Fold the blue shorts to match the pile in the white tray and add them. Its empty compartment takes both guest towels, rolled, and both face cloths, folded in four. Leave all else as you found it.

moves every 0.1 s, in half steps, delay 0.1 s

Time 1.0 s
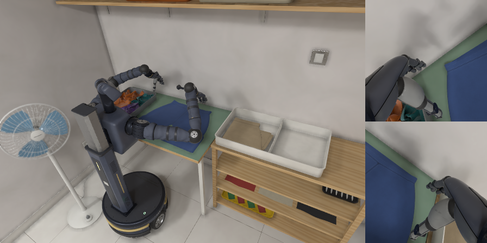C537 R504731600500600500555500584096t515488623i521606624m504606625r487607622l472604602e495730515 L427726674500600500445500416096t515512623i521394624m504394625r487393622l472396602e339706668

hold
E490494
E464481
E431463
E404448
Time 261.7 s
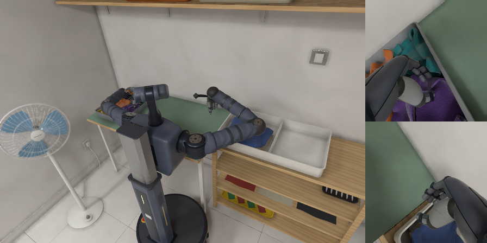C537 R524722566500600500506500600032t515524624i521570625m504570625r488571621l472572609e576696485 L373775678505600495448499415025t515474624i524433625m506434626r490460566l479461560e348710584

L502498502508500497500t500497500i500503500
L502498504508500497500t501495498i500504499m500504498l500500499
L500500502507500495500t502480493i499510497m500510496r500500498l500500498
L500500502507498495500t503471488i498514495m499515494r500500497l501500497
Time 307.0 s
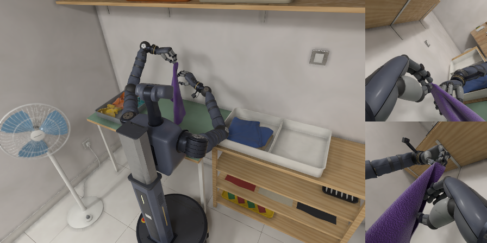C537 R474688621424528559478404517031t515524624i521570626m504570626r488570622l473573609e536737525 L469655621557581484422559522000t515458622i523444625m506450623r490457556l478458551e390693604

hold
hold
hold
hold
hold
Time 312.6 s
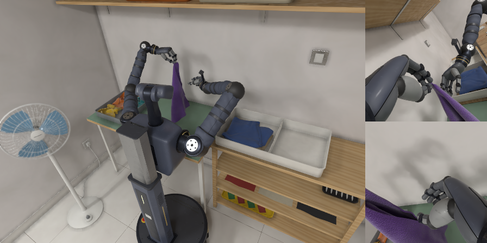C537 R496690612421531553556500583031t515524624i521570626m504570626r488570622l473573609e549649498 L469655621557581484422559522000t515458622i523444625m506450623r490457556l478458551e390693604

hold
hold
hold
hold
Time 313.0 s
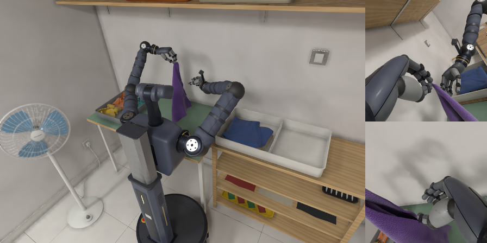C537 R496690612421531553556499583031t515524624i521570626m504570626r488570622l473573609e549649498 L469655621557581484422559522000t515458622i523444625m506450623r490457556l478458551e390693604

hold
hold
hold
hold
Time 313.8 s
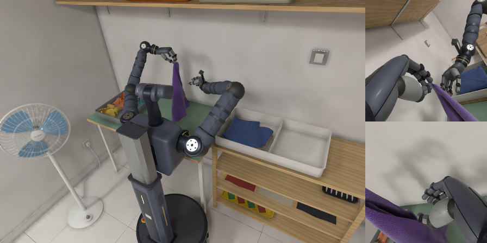C537 R496690612421531553556499583031t515524624i521570626m504570626r488570622l473573609e549649498 L469655621557581484422559522000t515458622i523444625m506450623r490457556l478458551e390693604

hold
hold
hold
hold
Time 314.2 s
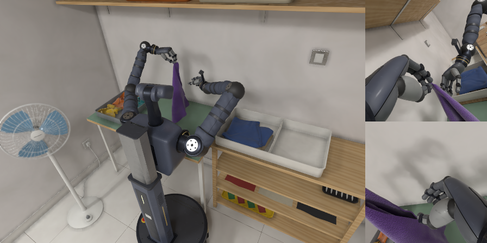C537 R496690612421531553556499583031t515524624i521570626m504570626r488570622l473573609e549649498 L469655621557581484422559522000t515458622i523444625m506450623r490457556l478458551e390693604

hold
hold
hold
hold
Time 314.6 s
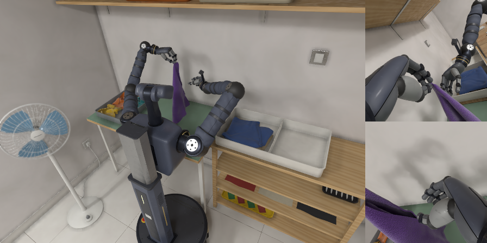C537 R496690612421531553556499583031t515524624i521570626m504570626r488570622l473573609e549649498 L469655621557581484422559522000t515458622i523444625m506450623r490457556l478458551e390693604

hold
hold
hold
hold
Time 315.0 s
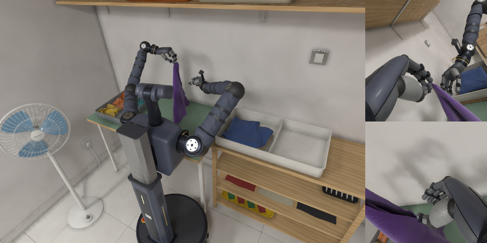C537 R496690612421531553556499583031t515524624i521570626m504570626r488570622l473573609e549649498 L469655621557581484422559522000t515458622i523444625m506450623r490457556l478458551e390693604

hold
hold
hold
hold
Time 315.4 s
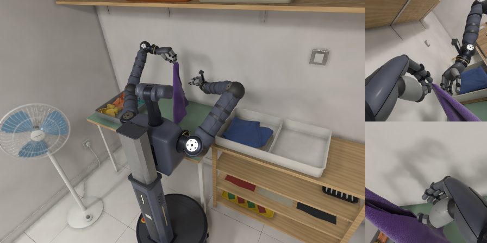C537 R496690612421531553556499583031t515524624i521570626m504570626r488570622l473573609e549649498 L469655621557581484422559522000t515458622i523444625m506450623r490457556l478458551e390693604

hold
hold
hold
hold
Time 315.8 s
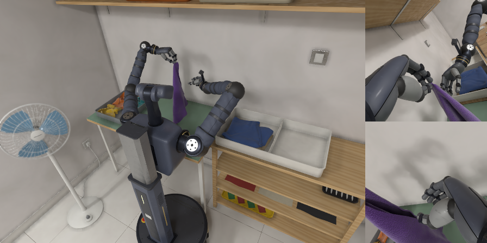C537 R496690612421531553556499583031t515524624i521570626m504570626r488570622l473573609e549649498 L469655621557581484422559522000t515458622i523444625m506450623r490457556l478458551e390693604

hold
hold
hold
hold
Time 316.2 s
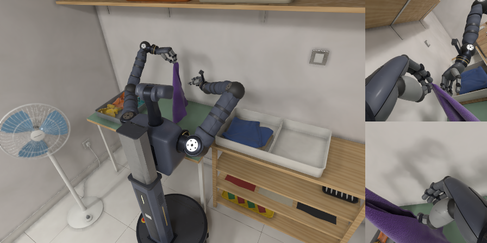C537 R496690612421531553556499583031t515524624i521570626m504570626r488570622l473573609e549649498 L469655621557581484422559522000t515458622i523444625m506450623r490457556l478458551e390693604

hold
hold
hold
hold
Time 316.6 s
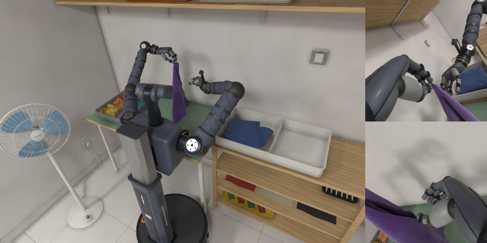C537 R496690612421531553556499583031t515524624i521570626m504570626r488570622l473573609e549649498 L469655621557581484422559522000t515458622i523444625m506450623r490457556l478458551e390693604

hold
hold
hold
hold
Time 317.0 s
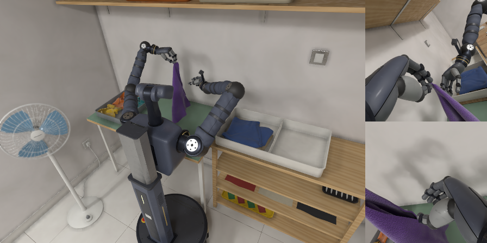C537 R496690612421531553556499583031t515524624i521570626m504570626r488570622l473573609e549649498 L469655621557581484422559522000t515458622i523444625m506450623r490457556l478458551e390693604

hold
hold
hold
hold
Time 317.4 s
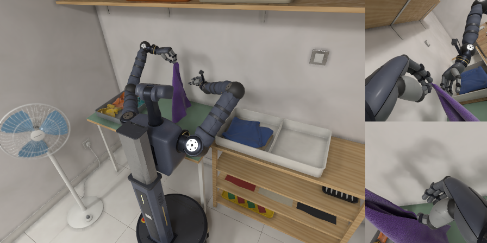C537 R496690612421531553556499583031t515524624i521570626m504570626r488570622l473573609e549649498 L469655621557581484422559522000t515458622i523444625m506450623r490457556l478458551e390693604

hold
hold
hold
hold
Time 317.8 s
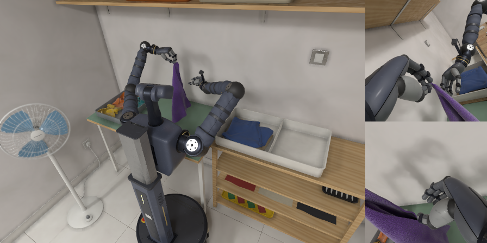C537 R496690612421531553556499583031t515524624i521570626m504570626r488570622l473573609e549649498 L469655621557581484422559522000t515458622i523444625m506450623r490457556l478458551e390693604

hold
hold
hold
hold
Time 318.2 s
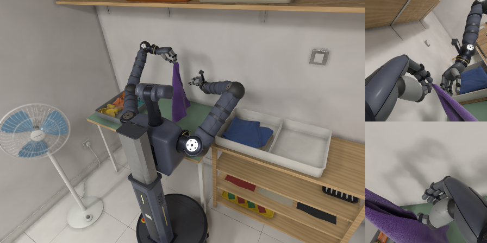C537 R496690612421531553556499583031t515524624i521570626m504570626r488570622l473573609e549649498 L469655621557581484422559522000t515458622i523444625m506450623r490457556l478458551e390693604

hold
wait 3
R497498503
R492494509
R488492515e479490513
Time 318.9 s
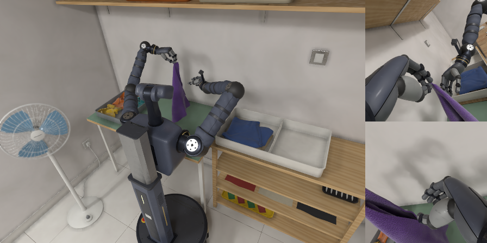C537 R496690613421531553555500583031t515524624i521570626m504570626r488570622l473573609e548649498 L469655621557581484422559522000t515458622i523444625m506450623r490457556l478458551e390693604

R485492518e475490515
R482494516e476492516
R482494516498500501500e476492516
R482496516e476492516
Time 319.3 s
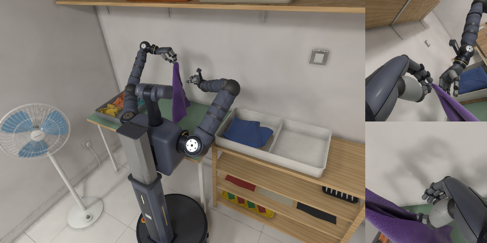C537 R492688617421531553555500583031t515524624i521570626m504570626r488570622l473573609e544647501 L469655621557581484422559522000t515458622i523444625m506450623r490457556l478458551e391693604

R482496516e476494516
R482496515e476494516
R479498513e475492515
R481500513e473494515
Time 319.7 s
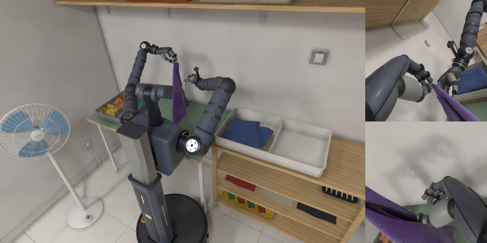C537 R488688620421531552555500583031t515524624i521570626m504570626r488570622l473573609e539645505 L469655621557581484422559522000t515458622i523444625m506450623r490457556l478458551e391693604

R481502513e473494515
R479502513e476496516
R479502513e480498515
R478506511e480502515
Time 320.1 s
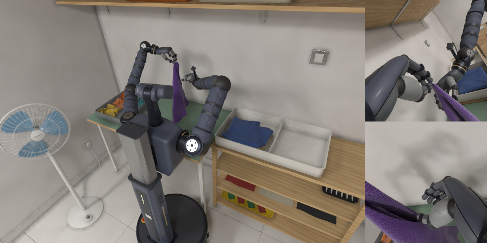C537 R484688623421531553555500583031t515524624i521570626m504570626r488570622l473573609e534644508 L469655621557581484422559522000t515458622i523444625m506450623r490457556l478458551e391693604

R481506513e480502515
R479506513e478502516
R481506513e480502515
R484506509e485502513
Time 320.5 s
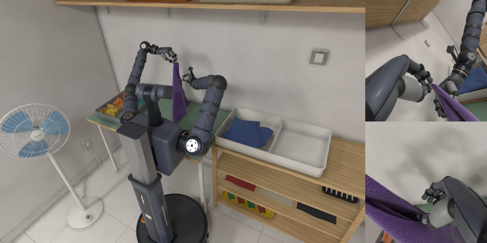C537 R479690626421531552555500583031t515524624i521570626m504570626r488570622l473573609e528645512 L469655621557581484422559522000t515458622i523444625m506450623r490457556l478458551e391693604

R490504508e491502509
Re493500504
hold
hold
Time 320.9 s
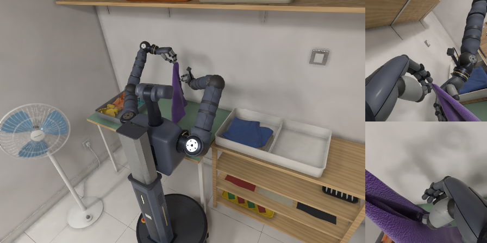C537 R478690627421531553555500583031t515524624i521570626m504570626r488570622l473573609e527645514 L469655621557581484422559522000t515458622i523444625m506450623r490457556l478458551e390693604

hold
hold
hold
hold
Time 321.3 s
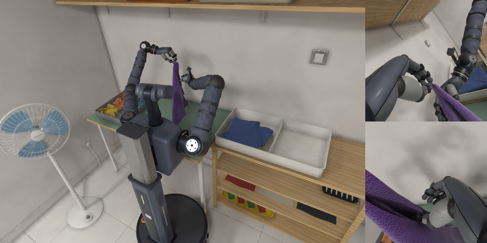C537 R478690627421531553555500583031t515524624i521570626m504570626r488570622l473573609e527645514 L469655621557581484422559522000t515458622i523444625m506450623r490457556l478458551e390693604

hold
hold
hold
hold
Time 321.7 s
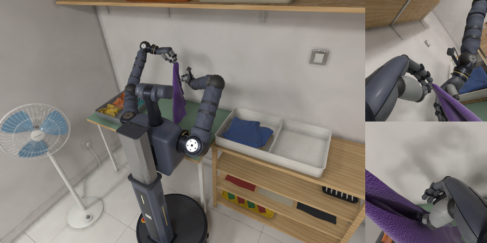C537 R478690627421531553555500583031t515524624i521570626m504570626r488570622l473573609e527645514 L469655621557581484422559522000t515458622i523444625m506450623r490457556l478458551e390693604

hold
hold
hold
R499500498
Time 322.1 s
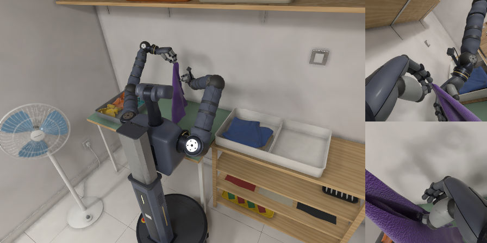C537 R478690627421531553555500583031t515524624i521570626m504570626r488570622l473573609e527645514 L469655621557581484422559522000t515458622i523444625m506450623r490457556l478458551e390693604

hold
hold
hold
hold
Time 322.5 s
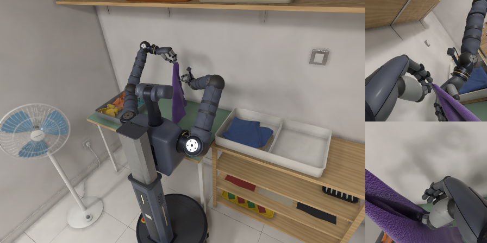C537 R478690627421531553555500583031t515524624i521570626m504570626r488570622l473573609e527645513 L469655621557581484422559522000t515458622i523444625m506450623r490457556l478458551e390693604

hold
hold
hold
hold
